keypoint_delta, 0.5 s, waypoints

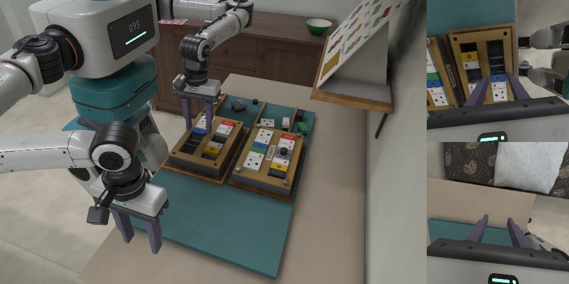R -149 557 349, 0 100 0, -93 0 37, 56. L -47 571 758, 1 100 1, -95 0 32, 56. Base. Camera 658, 0 64 77, 100 0 0

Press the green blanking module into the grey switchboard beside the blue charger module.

R500500499498500501499500502 L512483477498495497459495589 B500500500
